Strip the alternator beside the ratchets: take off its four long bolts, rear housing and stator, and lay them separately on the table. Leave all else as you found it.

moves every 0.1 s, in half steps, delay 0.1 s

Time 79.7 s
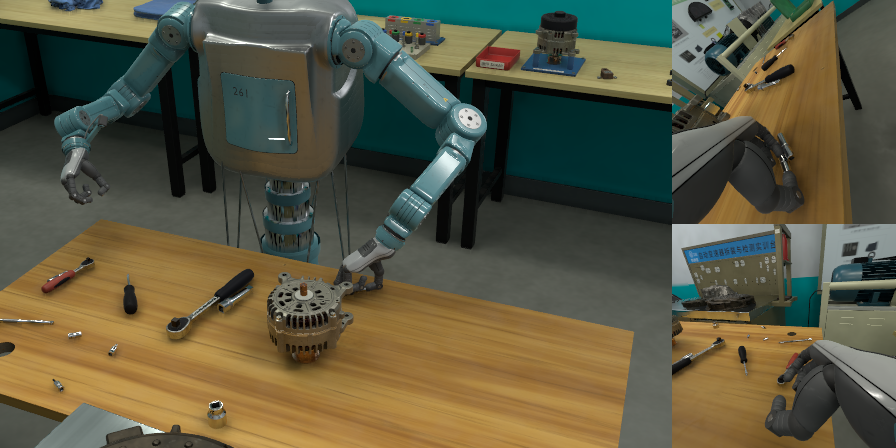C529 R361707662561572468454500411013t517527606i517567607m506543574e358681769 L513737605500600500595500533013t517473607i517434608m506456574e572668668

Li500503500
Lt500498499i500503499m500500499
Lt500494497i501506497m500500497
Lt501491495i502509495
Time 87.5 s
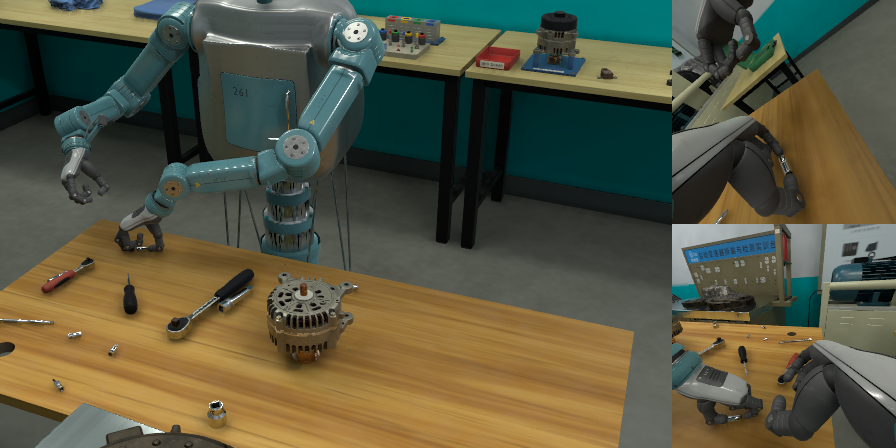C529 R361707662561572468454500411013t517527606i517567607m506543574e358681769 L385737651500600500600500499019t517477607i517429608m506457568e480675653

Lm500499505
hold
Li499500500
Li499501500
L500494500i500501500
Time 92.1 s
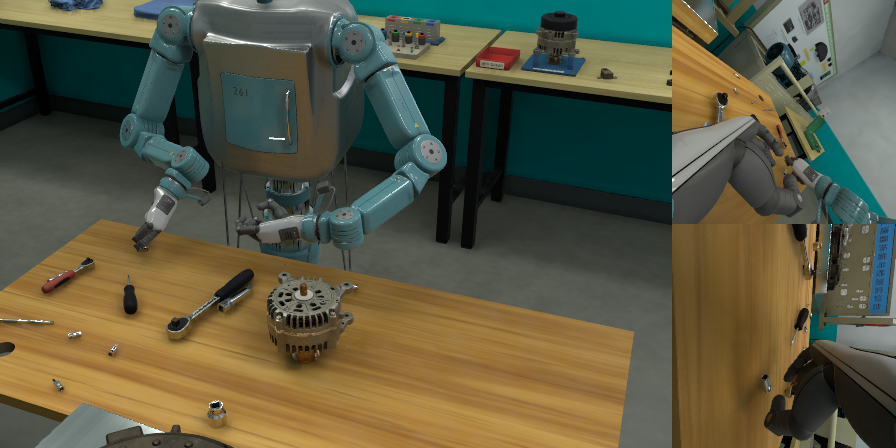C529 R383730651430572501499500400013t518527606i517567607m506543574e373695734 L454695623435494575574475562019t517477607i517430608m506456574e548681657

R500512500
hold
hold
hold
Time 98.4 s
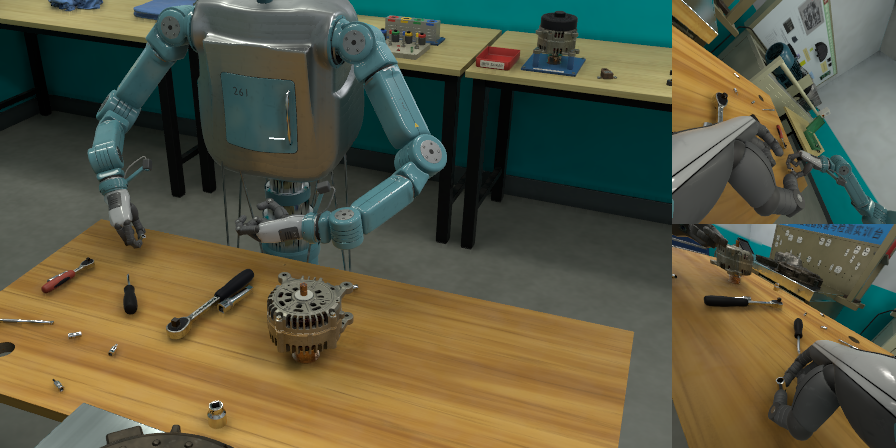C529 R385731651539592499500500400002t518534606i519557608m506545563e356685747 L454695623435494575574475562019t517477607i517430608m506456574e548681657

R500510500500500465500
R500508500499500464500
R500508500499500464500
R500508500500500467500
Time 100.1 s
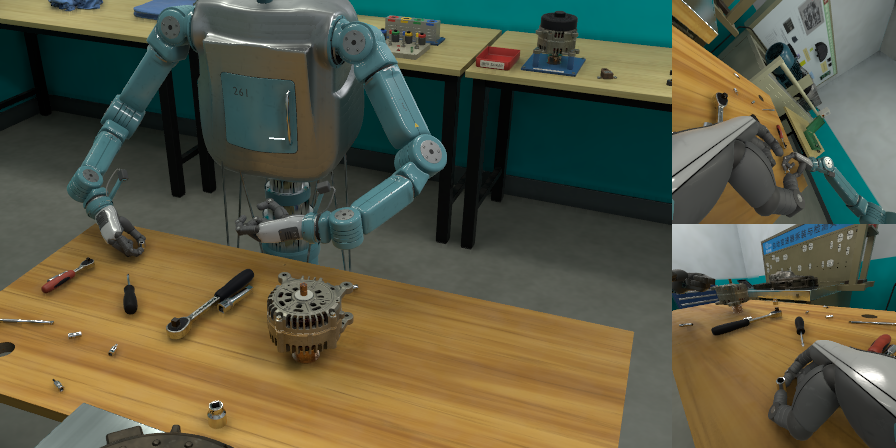C529 R386736651571571500499500400002t518534606i519557608m506545563e359687745 L454695623435494575574475562019t517477607i517430608m506456574e548681657

R500498500t499505498i501493496
hold
Rt500506497
hold
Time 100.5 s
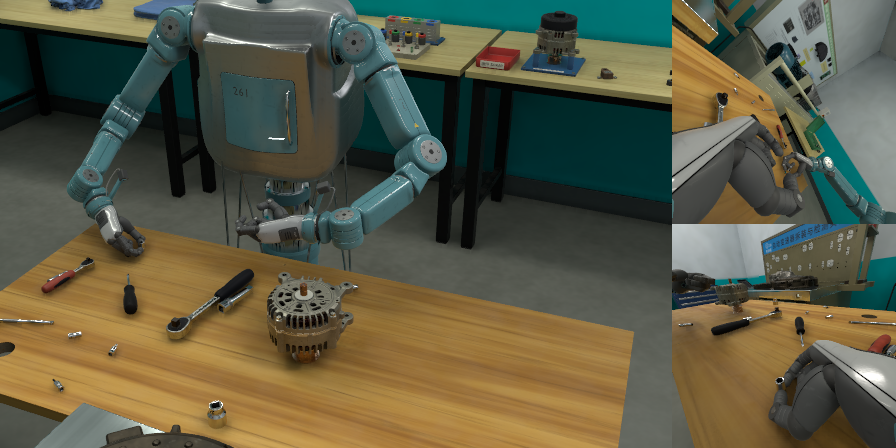C529 R386736651571571500499500400002t517534606i519556608m506545563e359687745 L454695623435493575574475562019t517477607i517430608m506456574e548681657

hold
hold
R502502501t500504498i501495497
Rt500501500i500499500
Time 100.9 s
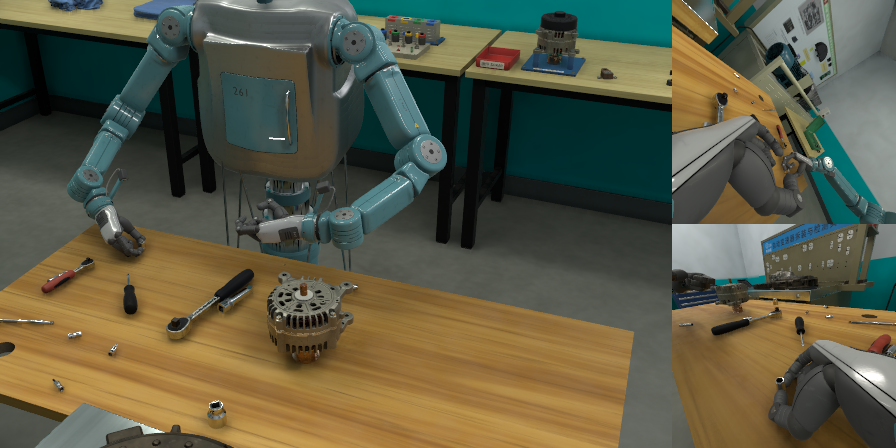C529 R386736651571571500499500400002t518534606i519556608m506545563e359687745 L454695623435493575574475562019t517477607i517430608m506456574e548681657

R500502500t500499500i500501500
Rt500498500i500502500
Rt500497500i500503500
Rt500497500i500503500
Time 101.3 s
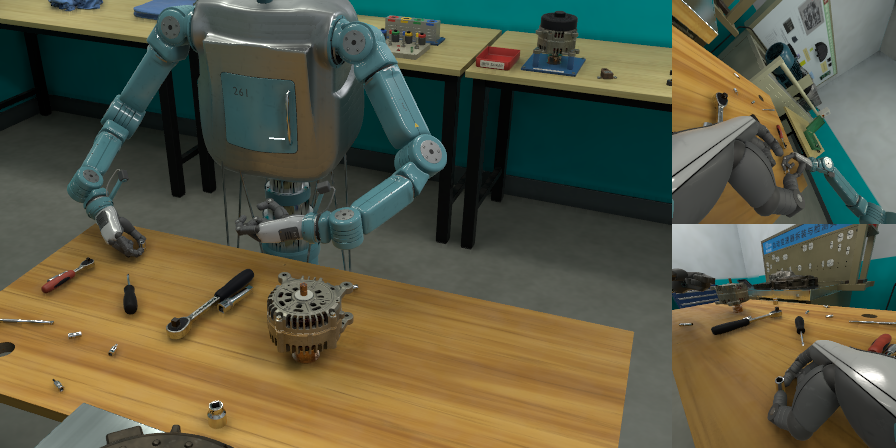C529 R387736651571571500500500400004t518533606i518558608m506545563e359687745 L454695623435494575574475562019t517477607i517430608m506456574e548681657

Rt500494500i499508500m500499504
Rt500494501i499509500m500499506
Rt500496500m500500506
Rm500500506
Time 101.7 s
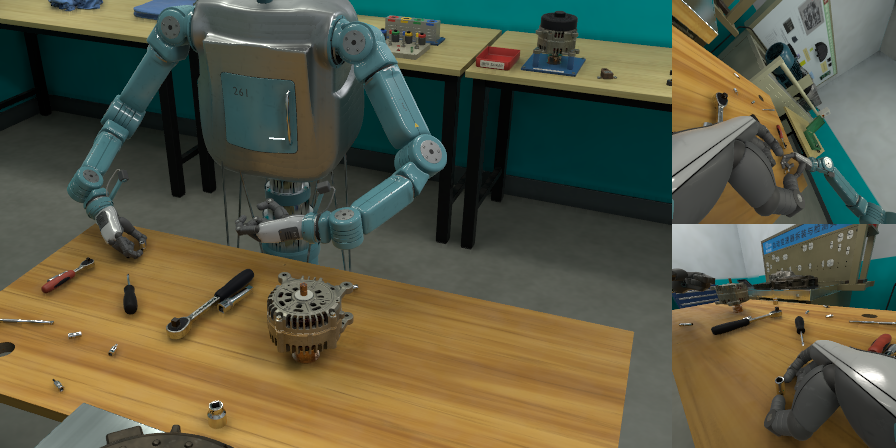C529 R387736651571571500499500400014t518526607i518566608m506544567e359687745 L454695623435494575574475562019t517477607i517430608m506456574e548681657

Rt499499500i499502500m500499505
R498496499t499494500i499506500m500499504
R497490501
R493484501499500502500
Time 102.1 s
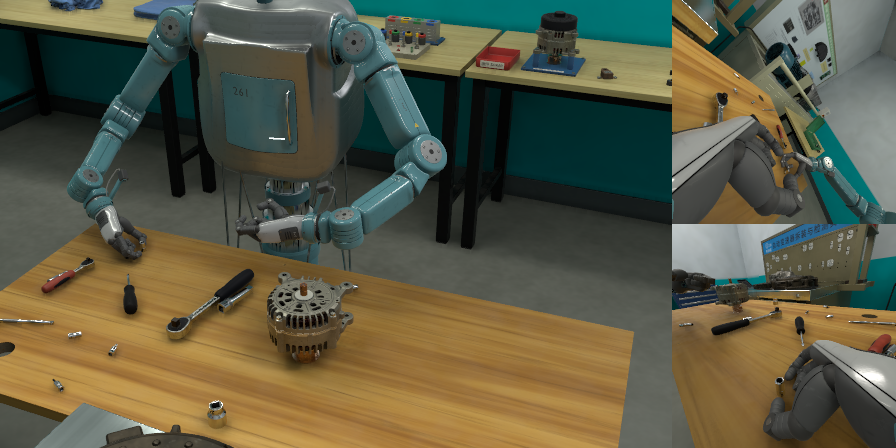C529 R386735651571571500499500400021t517522607i517572608m506544573e359687745 L454695623435494575574475562019t517477607i517430608m506456574e548681657

R493478501499502506500m500500501
R494472499501502513500
R497472501502500521500
R500474500500500529500
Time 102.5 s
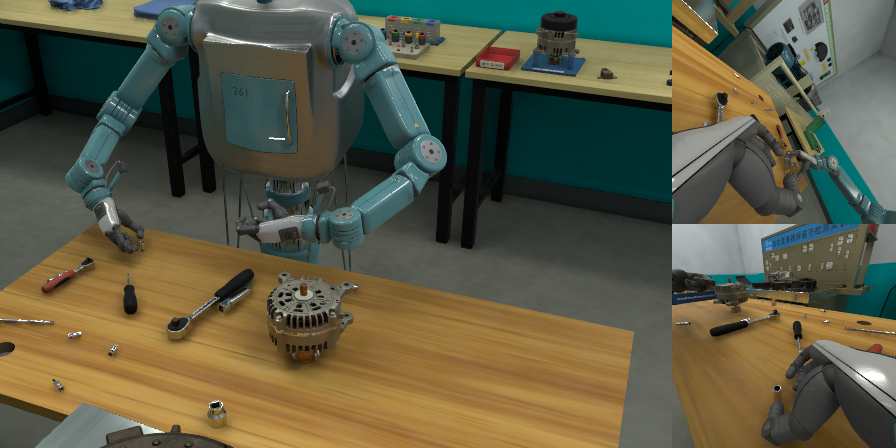C529 R385731651566575499499500400024t517519607i516574608m506544574e357685746 L454695623435493575574475562019t517477607i517430608m506456574e548681657

R502476501500502533500
R506476501501502536500
R506476501501502536500
R506476501501500538500
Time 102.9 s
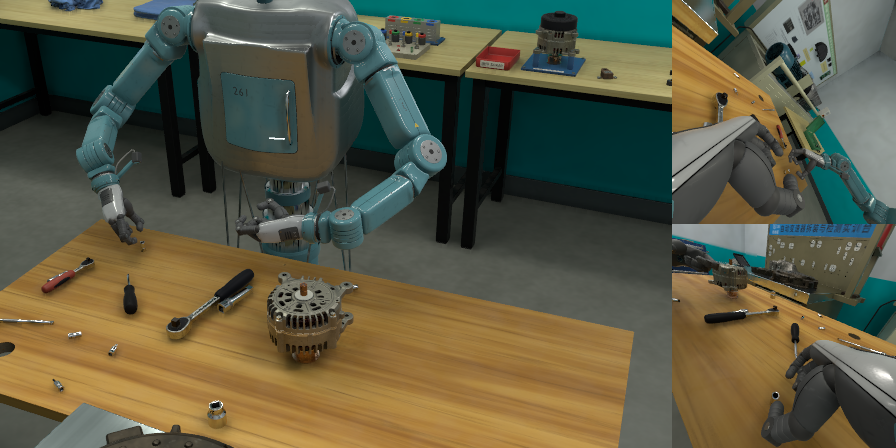C529 R385726652546589499498500400024t517519607i516574608m506544574e353682748 L454695623435493575574475562019t517477607i517430608m506456574e548681657

R504478500501500538500
R506478501501502538500
R506480501501502536500
R504480500500502533500
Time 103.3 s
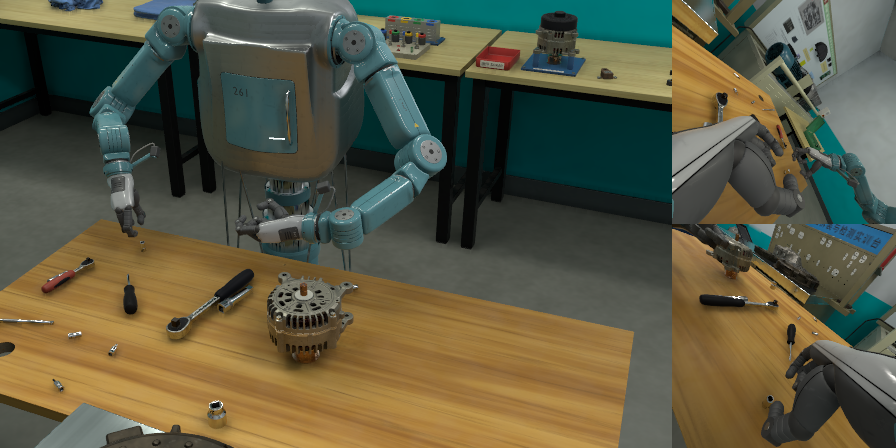C529 R385722652520598499497500400024t517519607i516574608m506544574e353682746 L454695623435493575574475562019t517477607i517430608m506456574e548681657

R503484499500502529500
R504488500502500521500
R503492499501500513500
hold
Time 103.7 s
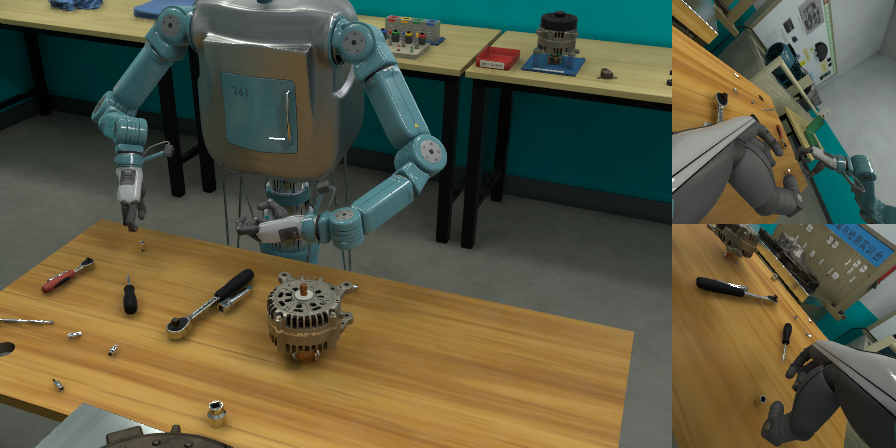C529 R385719652502600500496500400024t517519607i516574608m506544574e355683742 L454695623435493575574475562019t517477607i517430608m506456574e548681657

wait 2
Rt500499501i500502502
Rt501495508i500508510m499501511
Rt502485515i502519516m498514534
Rt501475515i504526513m499544547
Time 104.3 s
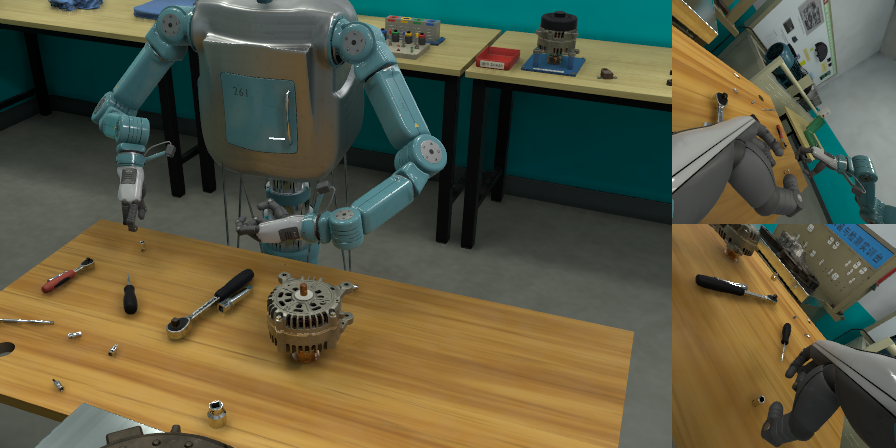C529 R385718652500600499496499400028t517518609i516577612m506543577e355684741 L454695623435494575574475562019t517477607i517430608m506456574e548681657

Rt498475508i507521505m501557537
Ri506510500m502541516
Rt498493499i504503499m502525502
hold
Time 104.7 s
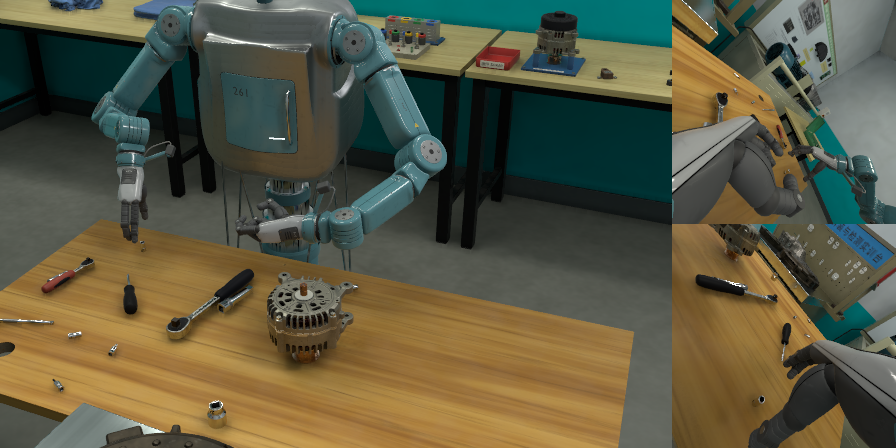C529 R385718652500600499496499400095t516490624i523605625m506595626e355684741 L454695623435494575574475562019t517477607i517430608m506456574e548681657

hold
Rt499508501i500493501m500495499
Rt500514501i500487501m500489499
Rt500515501i500485501m500488500
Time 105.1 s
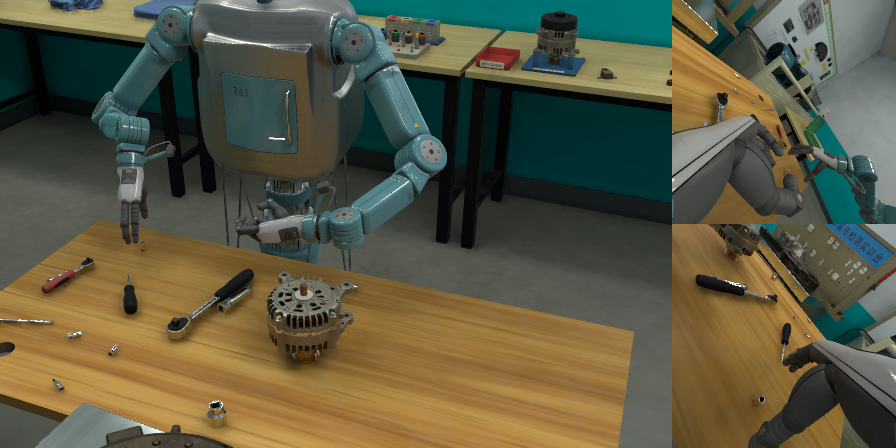C529 R385718652500600499496499400096t515490623i524604624m507604625e355684741 L454695623435494575574475562019t517477607i517430608m506456574e548681657

Rt500513500i500487500m500488500
Rt500513500i500488500m500487500
Rt500514500i500488500m500488500
Rt500511500i500489500m500488500
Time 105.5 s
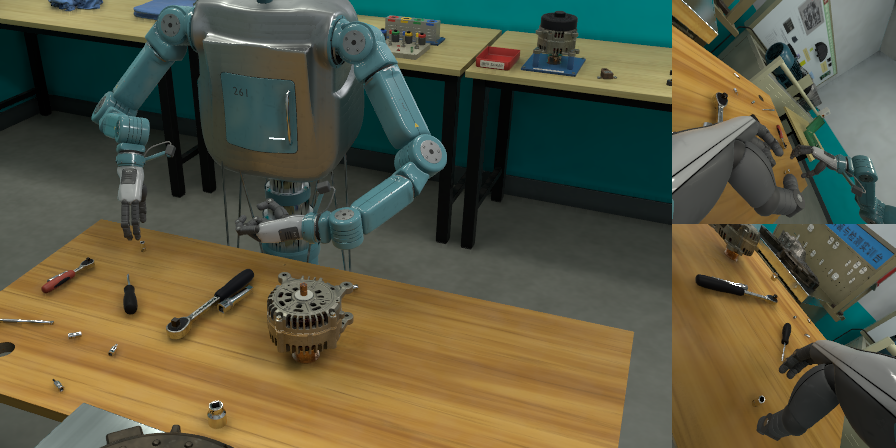C529 R385718652500600499496499400063t515508624i524585625m507588625e355684741 L454695623435494575574475562019t517477607i517430608m506456574e548681657

Rt500503500i500495500m500495500
Rt500502500i500496500m500495500
Ri500499500m500499500
Rt500499500
Rt500501500i500499500m500499500
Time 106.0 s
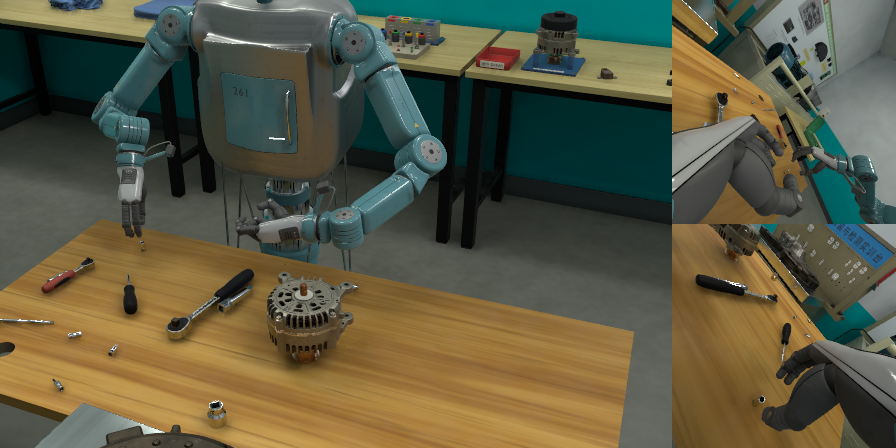C529 R385718652500600499496499400044t515517625i524575625m507577625e355684741 L454695623435494575574475562019t517477607i517430608m506456574e548681657

Rt500509498i499495499m500495499
Rt500502500i500499500m500498500
Ri500501500
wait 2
R502510501t500504500i500497500m500496500
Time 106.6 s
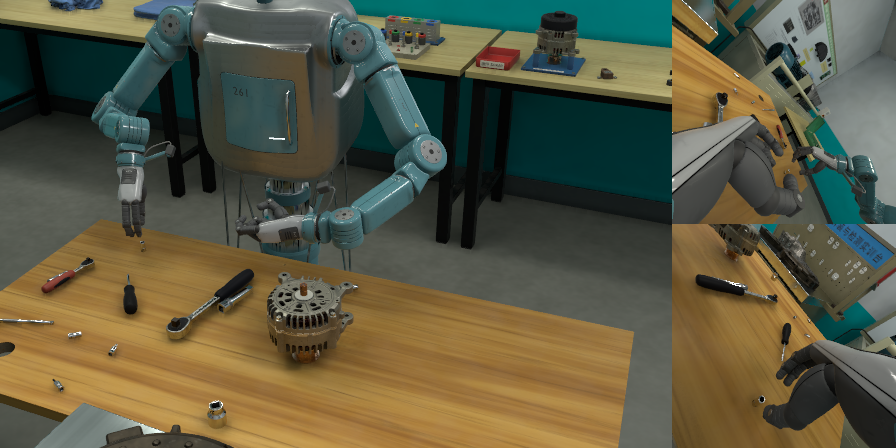C529 R385718652500600499496499400039t515520624i524574625m507574625e355684741 L454695623435494575574475562019t517477607i517430608m506456574e548681657

R504522502t500505500i500496500
R505534502t500505500i500496500m500495500
R504538502t500504500i500496500m500495500
R502538501t500501500i500499500m500499500
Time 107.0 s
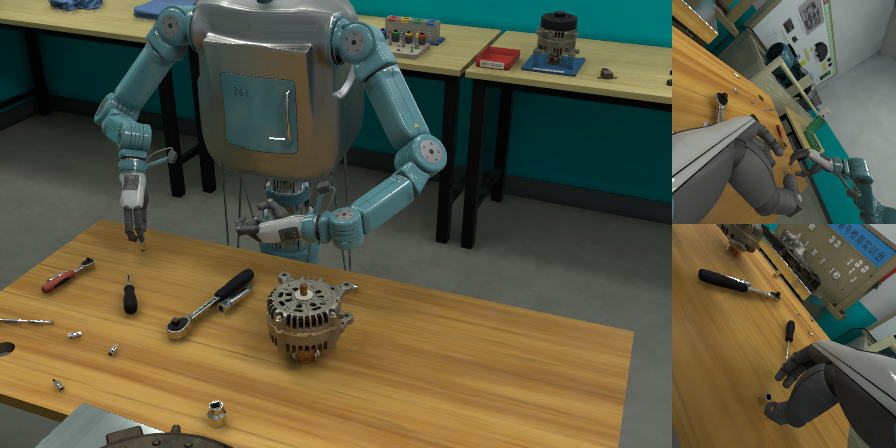C529 R386724652500600499496499400030t515524624i524570625m507570625e356685742 L454695623435494575574475562019t517477607i517430608m506456574e548681657

R502532501t500508498i500497499m500497499
R500524500t500501500i500501500m500499500
R500518500t500507498i500497499m500496499
Rt500498501i500500501m500500501
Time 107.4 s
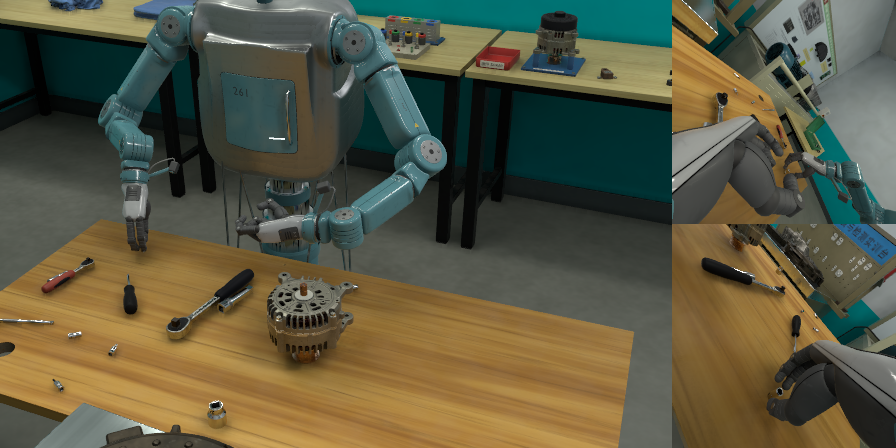C529 R386730652500600499496499400024t515529624i524568625m507567625e358686744 L454695623435494575574475562019t517477607i517430608m506456574e548681657

R500502500t500502500m500499500
Rt501509498i499497500m500496499
Rt500498500i500499500m500501500
Rt499499501i500498500m500499501
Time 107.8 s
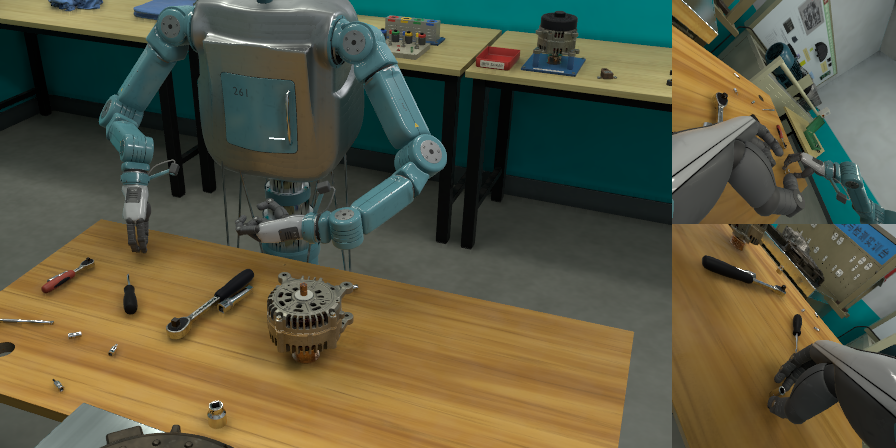C529 R386730652500600499496499400016t516534623i523566625m507564624e358686744 L454695623435494575574475562019t517477607i517430608m506456574e548681657

Rt499499501i501496500m500497501
Rt500502501
Rt500504500i500495500m500495500
Rt500504500i500496500m500495500
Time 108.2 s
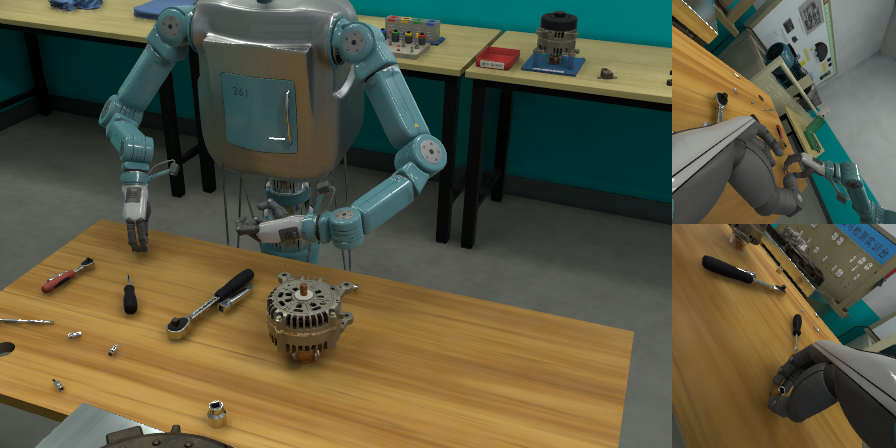C529 R386730652500600499496499400014t515532624i524562625m507561625e358686744 L454695623435494575574475562019t517477607i517430608m506456574e548681657

Rt500504500i500495500m500495500
Rt500504500i500495500m500495500
Rt500504500i500495500m500494500
Rt500499500i500495500m500500499
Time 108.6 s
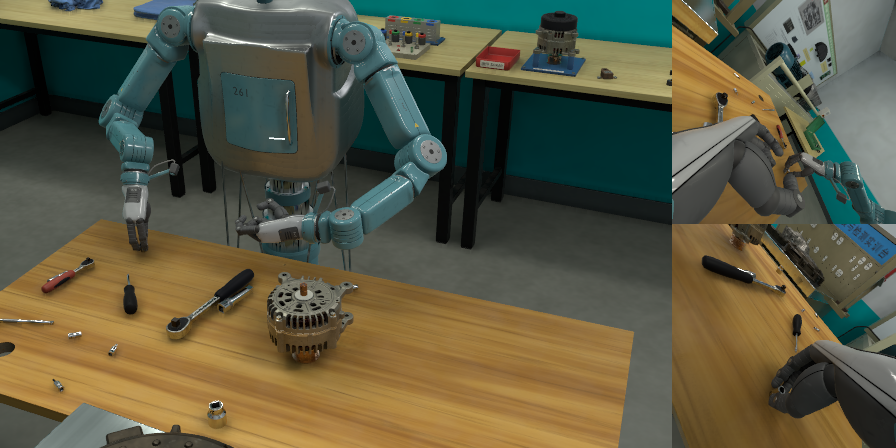C529 R386730652500600499496499400006t515536625i524557626m507556626e358686744 L454695623435494575574475562019t517477607i517430608m506456574e548681657

Rt500503499i499499500m500498499
Rt500509497i499498499m499496498
Rt501514496i499497498m499493498
Rt501510497m499495498
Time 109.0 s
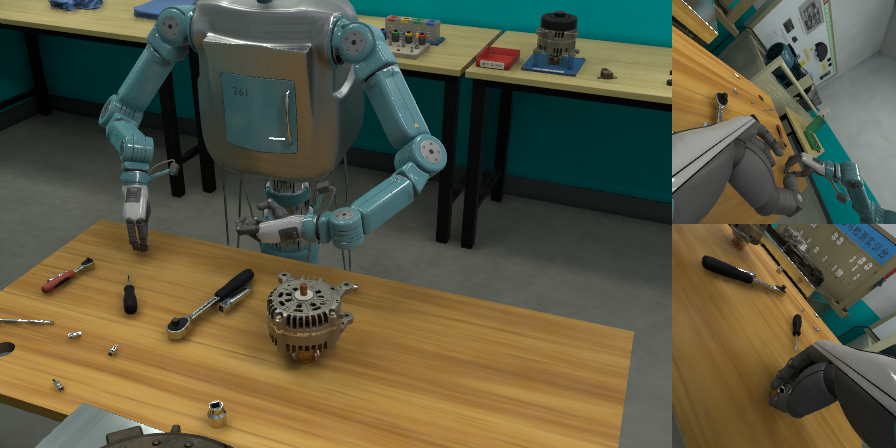C529 R386730652500600499496499400004t515537624i524555626m506555626e358686744 L454695623435494575574475562019t517477607i517430608m506456574e548681657

Ri499496498m500495497
Ri498495498
Rm500496498
hold
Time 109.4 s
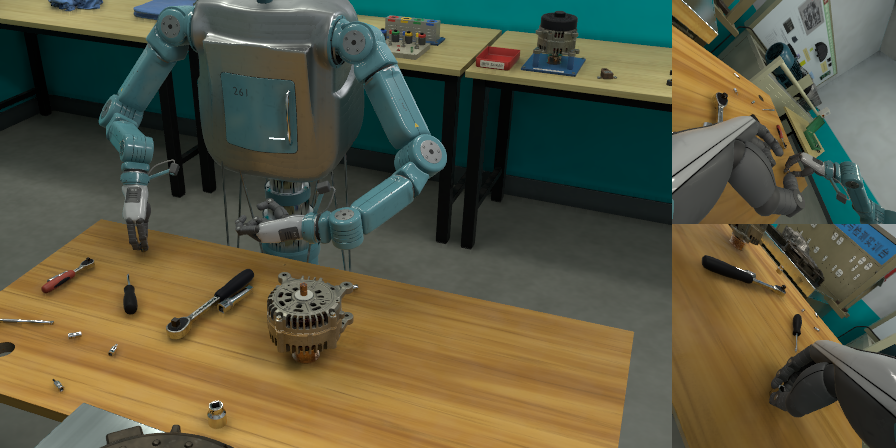C529 R386730652500600499496499400002t516538624i524556625m506554625e358686744 L454695623435494575574475562019t517477607i517430608m506456574e548681657

hold
hold
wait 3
R500492500
R500480500 L497500501
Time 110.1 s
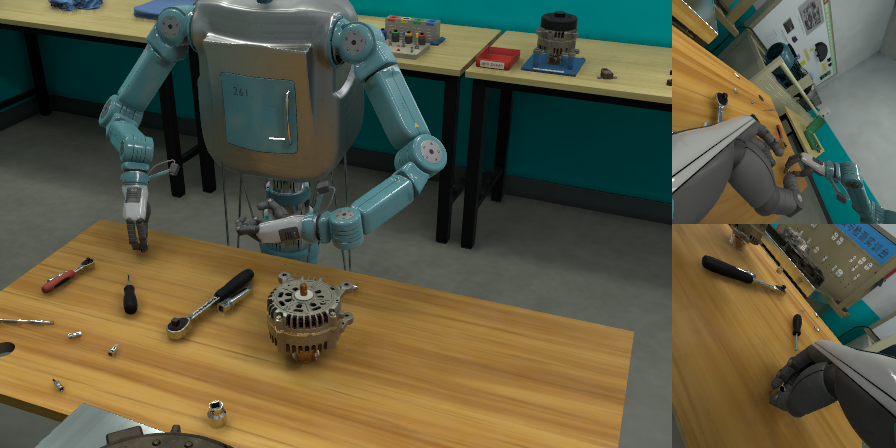C529 R386730652500600499496499400002t516538624i524556625m506554625e358686744 L454695623435494575574475562019t517477607i517430608m506456574e548681657

R498464499501500498500 L489502504
R498452499499500493500t499508497 L476506509
R496444498498500484500 L457512518
R494440495495500476500 L438518527
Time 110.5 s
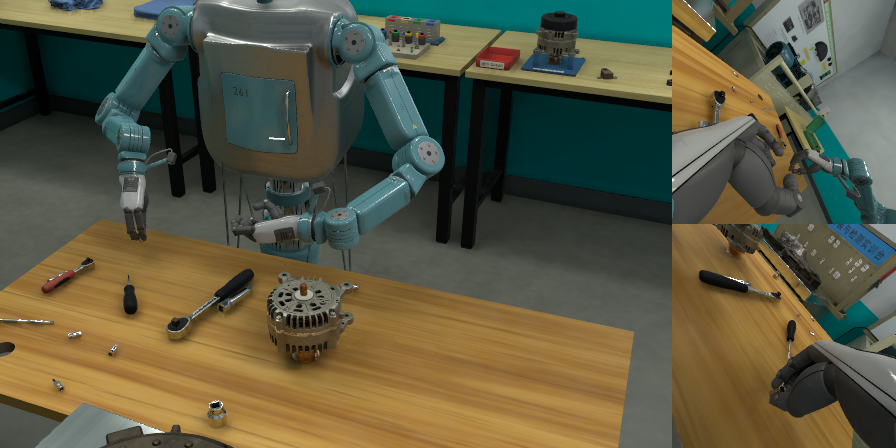C529 R386722652504600499496499400002t515538624i524556625m506554625e356685743 L450696625435493575574475562019t517477607i517430608m506456574e547682657

R493440492495500467500 L419522534
R492442494495500463500 L407526537
R492444494495500463500 L401526541
R493444492493500462500 L402526542e435520504
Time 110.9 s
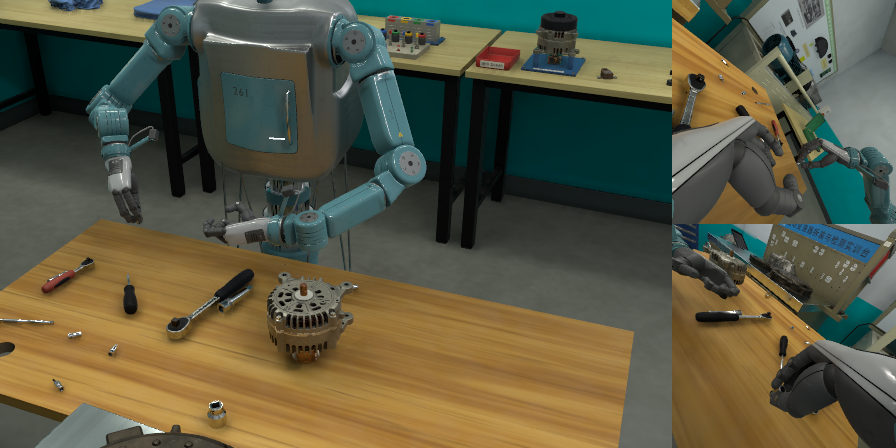C529 R385709650527596495495497400002t515538624i524556625m506554625e351680744 L433700632435493576575476562019t517477607i517430608m506456574e537687658

R491444491493500462500 L402528542e431516502
R493444492494500460500 L403528540
R492446494494500460500 L403526540
R494446493493500462500 L406522539
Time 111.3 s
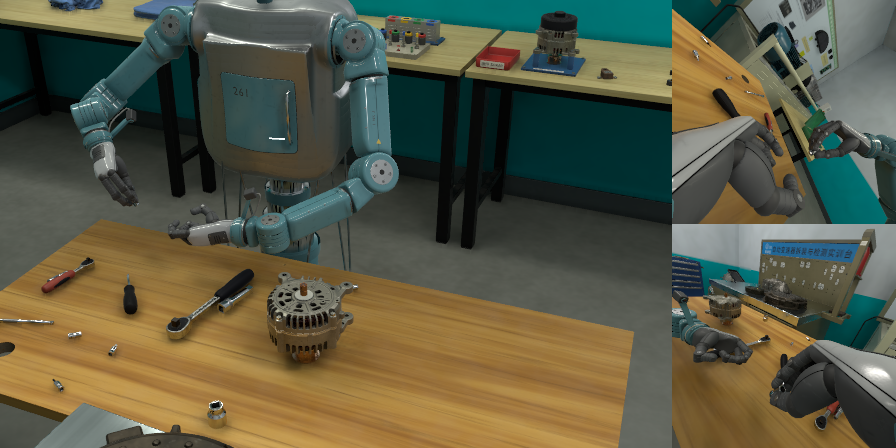C529 R385697649553584491494494400002t515538624i524556625m506554625e348677746 L412706640435493576575476562019t517477607i517430608m506456574e522691659

R494450493494500464500 L408518538
R494456493494500469500 L411516537
R497468497497498477500 L414514536
R499480497498498484500 L416512535e424486512
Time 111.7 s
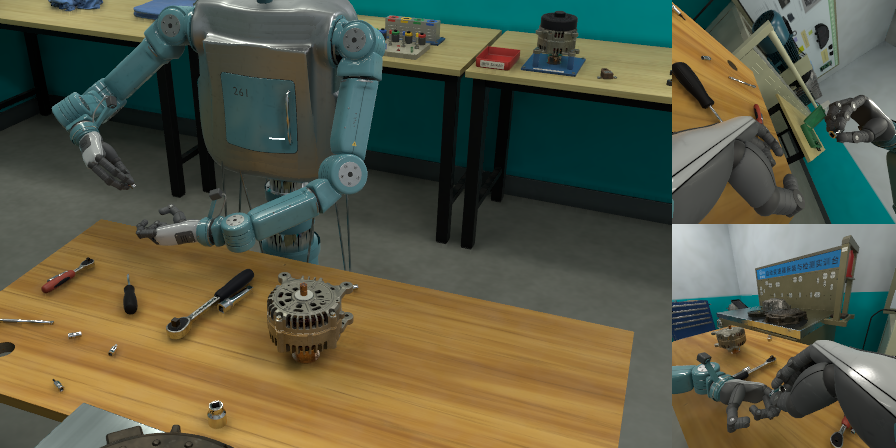C529 R384686647572569488492491401002t515538624i524556625m506554625e347676746 L392710648435493576575476562019t517477607i517430608m506456574e504692662

L427510531e432480505
R498498499499502497500 L438508525e441478500
L455508517e453482501
R500500500500500500500 L471506511e469486501
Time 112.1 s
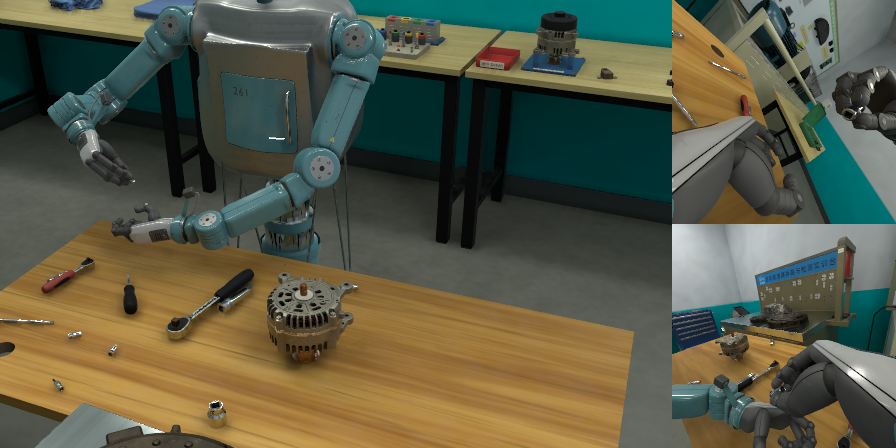C529 R384684647575565488492491401002t515538624i524556625m506554625e348677746 L378712654435493576575476562019t517477607i517430608m506456574e489688664

L487502505
hold
L500500500
hold
R498502499
R489504495503498503500
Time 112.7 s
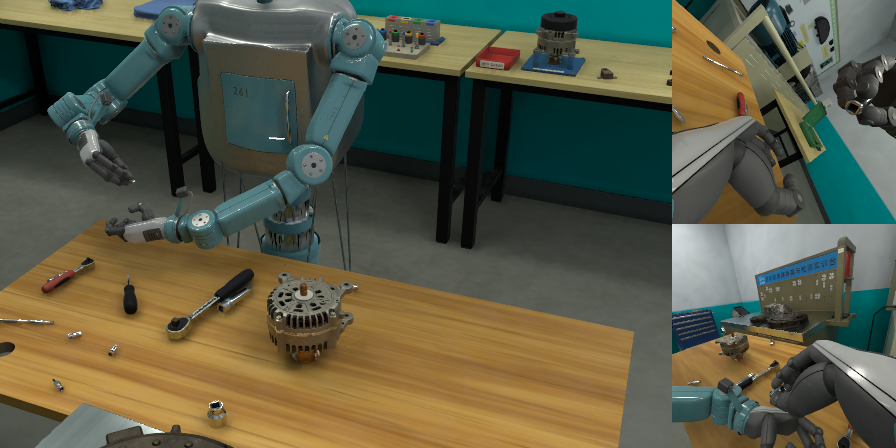C529 R384684647575565488492491401002t515538624i524556625m506554625e348677746 L375712655435494575574475562019t517477607i517430608m506456574e485687664

R476508489506496507500
R455514478509492513500
R438520468511488518500 L501500498501500498500
R420524458514486522500i499494498 L502500496505502494500e508494482
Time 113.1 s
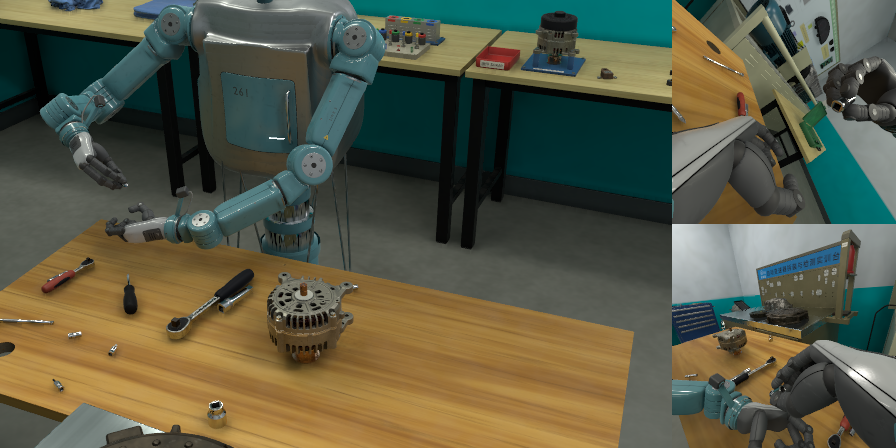C529 R379686645572569493495495400002t515538624i524556625m506554625e346675742 L375712655435494575574475562019t517477607i517430608m506456574e485687664

R411530454517484525500t500510497i499493498 L504500495511504490500
R413534454516484527500t500511497m500495498 L510500493516504483500
R418538459515486526500t501512496i498493497 L513500491519504478500
R433548468512490521500 L513500491522506475500
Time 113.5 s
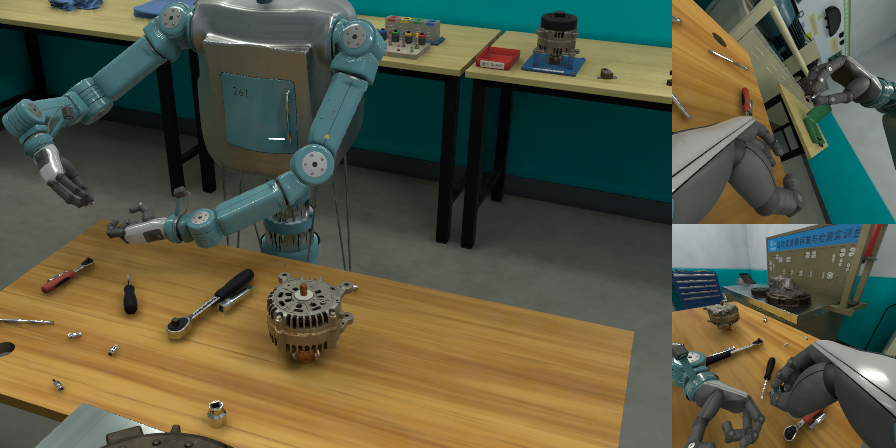C529 R361693636559580509507506400002t514538624i524555625m506555625e344668724 L376712655436493576573465559019t517477607i517430608m506456574e487685660

R452558476508494517500m500494497 L513498491525508474500
R469570486502498514500 L514500489524508471500
R484574493500500511500 L516500490524506471500
R491570496499500508500 L514500489523506473500
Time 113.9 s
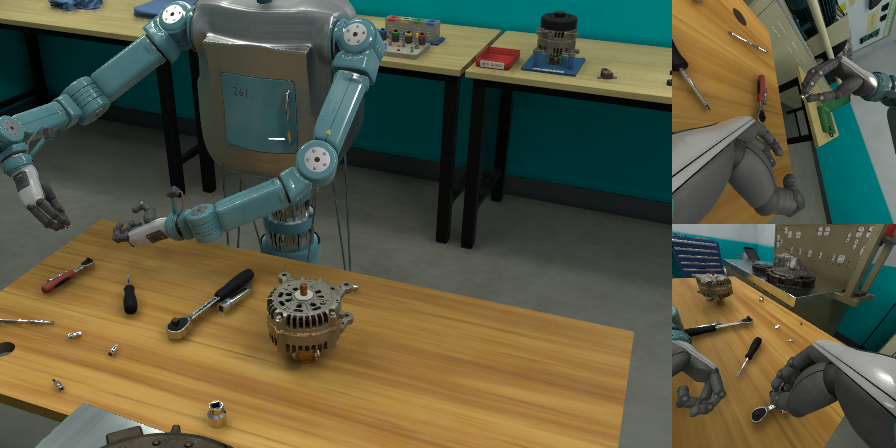C529 R350705631548586517511513402002t514538624i524555625m506555626e347664713 L379712653438492578567443547019t517477607i517430608m506456574e490680652

R493560497498500505500 L514500489523506473500
R495544498498500504500 L514500489523506473500
R496530500 L514500489523508473500
R498514499499500502500 L513500491522508475500
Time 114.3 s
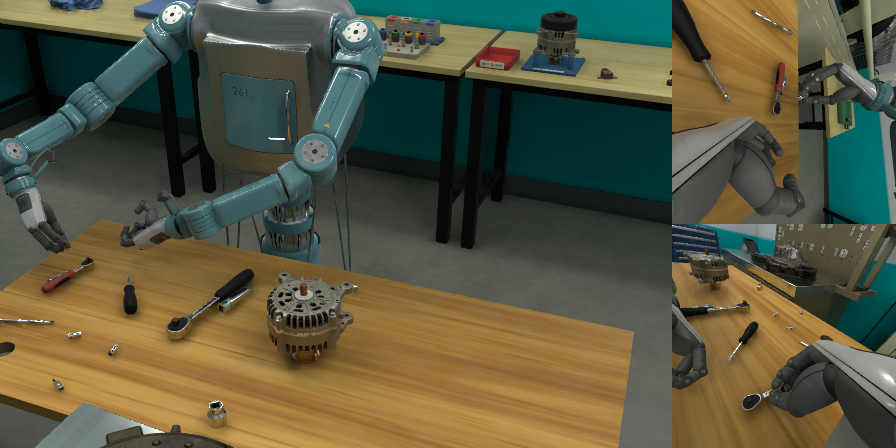C529 R348718630545588516511513401002t514538624i524555625m506555626e350667710 L382712650439491579555424533019t517477607i517430608m506456574e489675647

R500504500 L510500493518506480500
L506500496513504486500
L505498498509502491500
hold
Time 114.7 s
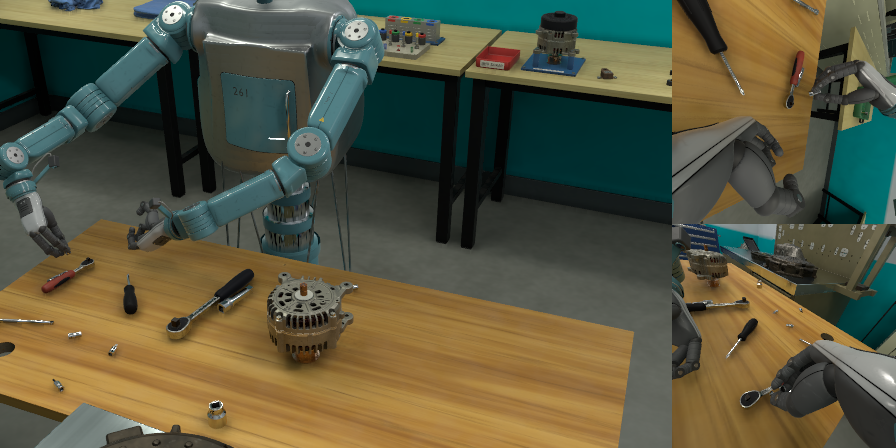C529 R348719630544588516511512401002t514538624i524555625m506555626e350668710 L384712649441489580544412520019t517477607i517430608m506456574e486671645

L501500498501500498500
hold
hold
R511504505
